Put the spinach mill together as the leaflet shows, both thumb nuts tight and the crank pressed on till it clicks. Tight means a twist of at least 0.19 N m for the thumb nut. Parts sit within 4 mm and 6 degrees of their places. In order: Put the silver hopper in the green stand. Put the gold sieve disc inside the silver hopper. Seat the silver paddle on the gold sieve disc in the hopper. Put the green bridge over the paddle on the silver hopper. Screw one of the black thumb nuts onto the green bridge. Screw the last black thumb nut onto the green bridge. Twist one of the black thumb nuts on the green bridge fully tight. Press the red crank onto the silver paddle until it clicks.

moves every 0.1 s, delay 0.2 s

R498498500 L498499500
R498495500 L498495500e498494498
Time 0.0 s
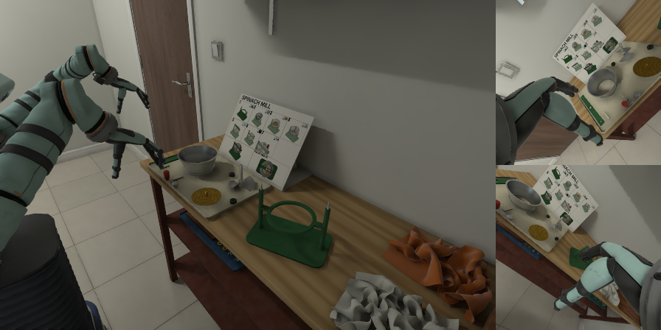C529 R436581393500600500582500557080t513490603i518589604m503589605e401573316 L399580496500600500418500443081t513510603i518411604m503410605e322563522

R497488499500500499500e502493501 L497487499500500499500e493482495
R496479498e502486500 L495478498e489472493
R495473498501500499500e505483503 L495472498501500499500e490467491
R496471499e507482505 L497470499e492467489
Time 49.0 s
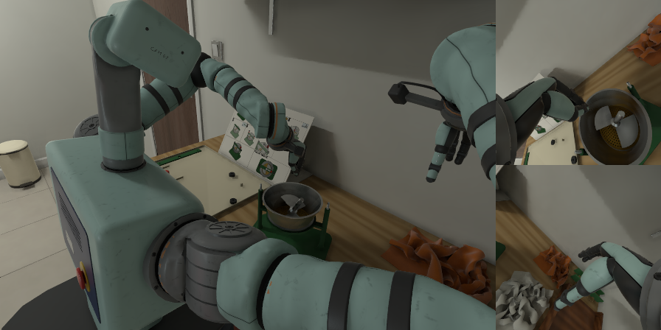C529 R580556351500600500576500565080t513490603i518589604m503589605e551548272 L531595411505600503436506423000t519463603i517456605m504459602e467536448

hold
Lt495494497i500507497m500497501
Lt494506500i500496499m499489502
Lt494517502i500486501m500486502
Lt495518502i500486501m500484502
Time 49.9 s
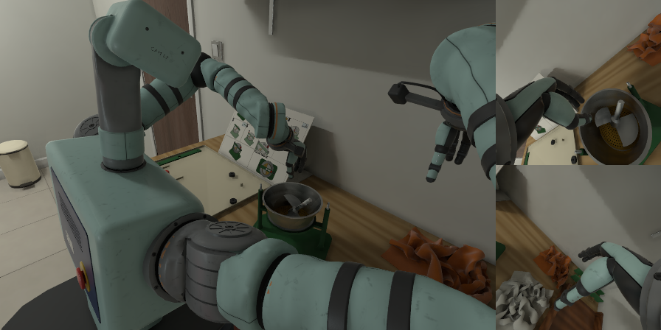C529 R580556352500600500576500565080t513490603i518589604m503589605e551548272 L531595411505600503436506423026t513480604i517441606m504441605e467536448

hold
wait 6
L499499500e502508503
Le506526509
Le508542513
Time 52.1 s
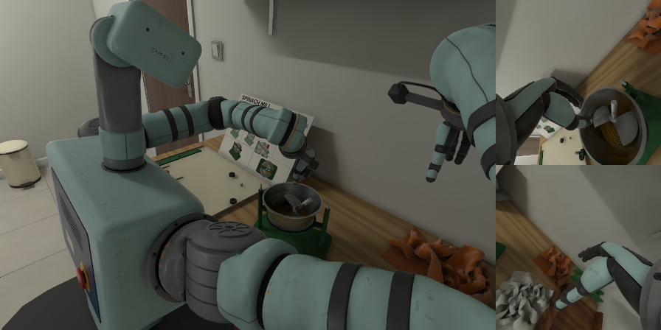C529 R580556351500600500576500565080t513490603i518589604m503589605e551548272 L535597407491598515435505424030t513482605i517439606m504439605e479565444

L510505489510499511500
L510505488510500510500
L510506488509500510500
L509507489509500510500
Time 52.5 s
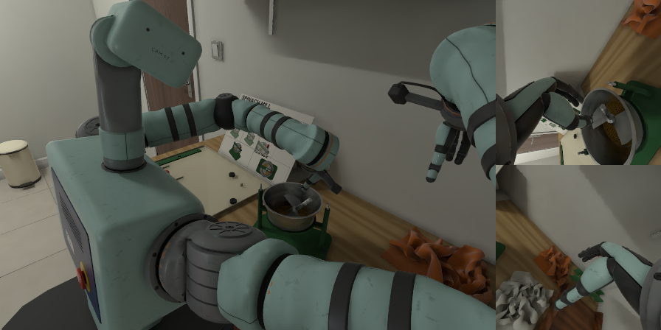C529 R580556352500600500576500565080t513490603i518589604m503589605e552548272 L540600403473592529435506424030t513482605i517439606m504439605e486559430

L506508492508501509500
L501510497505501506500
L496511502503500502500e501504495
L495509504e500499500
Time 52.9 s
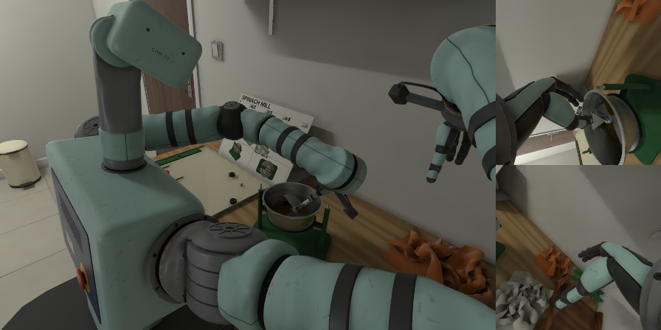C529 R580556351500600500576500565080t513490603i518589604m503589605e552548272 L544604399460582540435505425030t513482605i517439606m504439605e490560414

L496504503
L497500501500500500500
hold
hold
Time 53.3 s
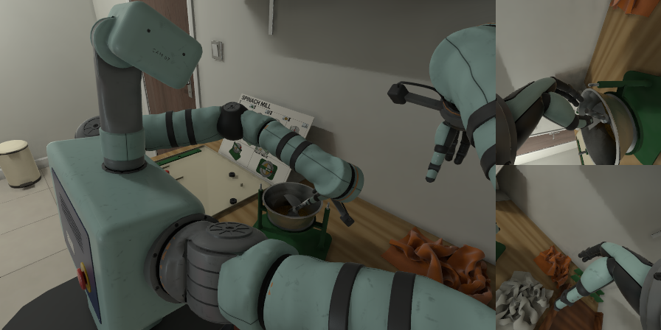C529 R580556352500600500576500565080t513490603i518589604m503589605e552548272 L543608400459581542435506424030t513482605i517439606m504439605e490560414

hold
hold
L494505503500501500500e499501504
L491511506e499500507
L491511507e499499506
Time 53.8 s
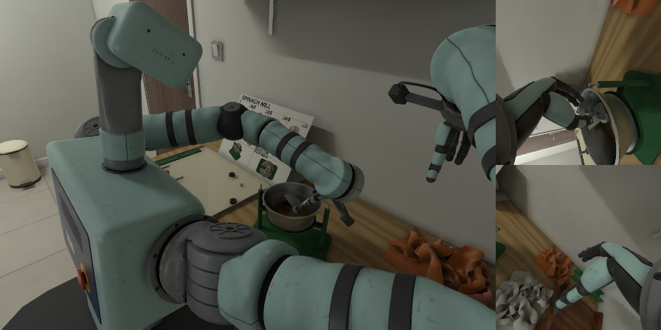C529 R580556351500600500576500565080t513490603i518589604m503589605e552548272 L543607400459581542435506424030t513482605i517439606m504439605e490560413

L493509506
L496504503
L497502501e501500498
hold
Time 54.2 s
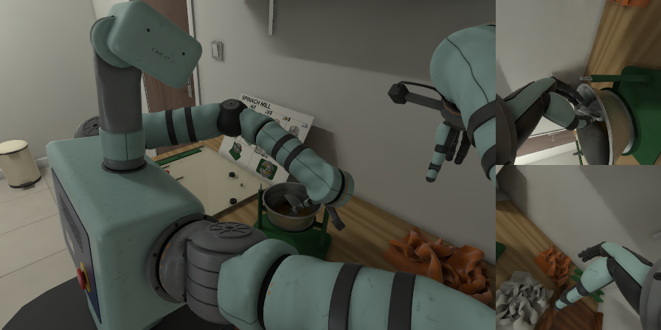C529 R580556352500600500576500565080t513490603i518589604m503589605e552548272 L540613403459581543434506425030t513482605i517439606m504439605e489559417

L498498500
hold
hold
hold
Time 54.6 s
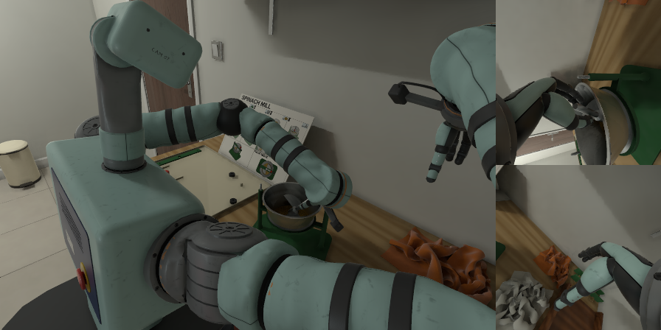C529 R580556351500600500576500565080t513490603i518589604m503589605e552548272 L540613403459581542434506425030t513482605i517439606m504439605e489558417

Lt500494500i500507500m500505500
hold
Li500507500m500505500
Lt500495500i500507500m500505500
Lt499496500i500507500m500505500
Lt499496500i500507499m500505500
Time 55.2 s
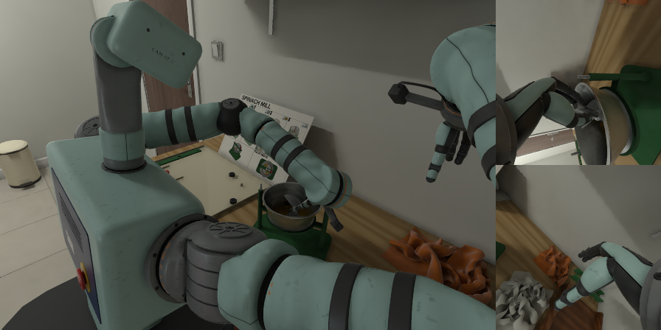C529 R580556351500600500576500565080t513490603i518589604m503589605e552548272 L540613403459581542434506425020t513477605i517446606m504444605e489558417

Lt500495500i500508499m500505500
Lt500495500m500505500
Lt500500499i500501500m500505500
Lt500500499m500505500
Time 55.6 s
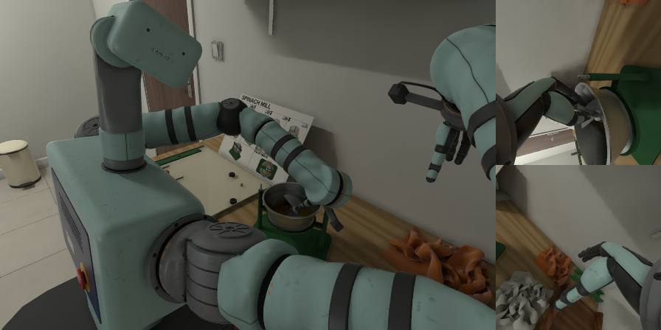C529 R580556351500600500576500565080t513490603i518589604m503589605e552548272 L540613403459581542434506425010t513473605i518453606m504449605e489558417

L497497501498500498500m500505500
L495494504495500495500t501495499i500505498m500500499e496491512
L493492506493500492500t501491498i500507498m500500499e493485518
L491491507490500490500t501489497i500508497m500500498e490484524
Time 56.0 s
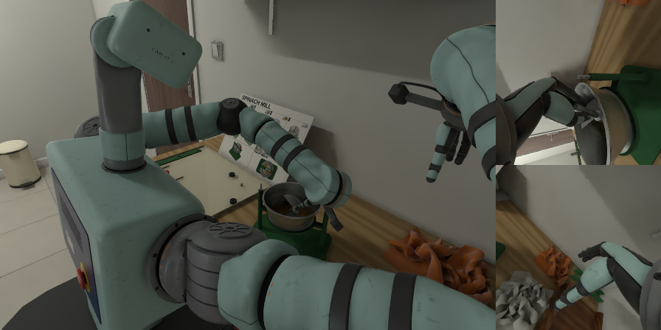C529 R580556351500600500576500565080t513490603i518589604m503589605e552548272 L539613403460582541434506425008t512474605i518453606m504455606e489558418

L490490508488500489500t501489497i499509497m500502499e487487529
L490489509488500489500t501488496i499510496e485493532
L490490509489499489500t502487496i498511496m500502499e484500533
L489492509489499489500t502485495i498512495m500503499
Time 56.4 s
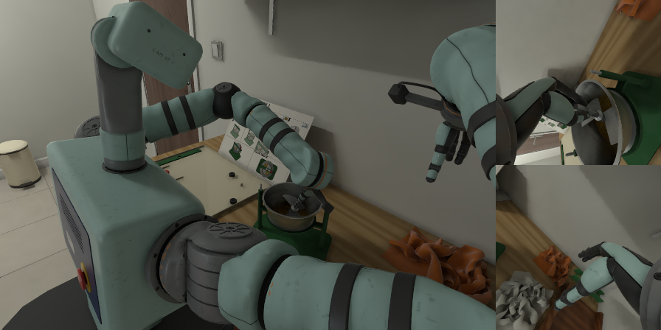C529 R580556352499600500576500565080t513490603i518589604m503589605e552548272 L537611406473592529435505424005t512472604i519454606m504455604e484551429

L490492509489500490500t503484494i498513494m500504498
L490493509489500490500
L491495508491500491500
L493496506494500494500t503484495m501503499
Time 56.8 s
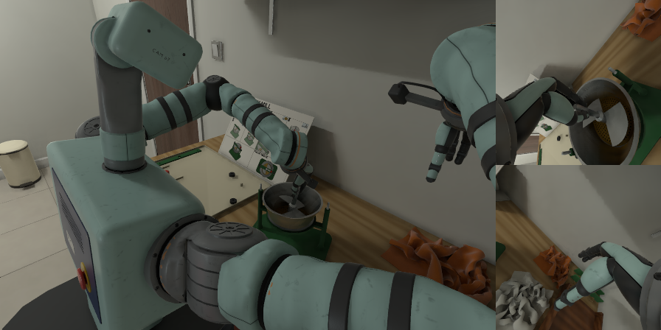C529 R580556352500600500576500565080t513490603i518589604m503589605e552548272 L534608409489599512435503424004t512471604i517454606m503456604e476551443

L496497503496500497500
L498498501
hold
L498498500500499500500
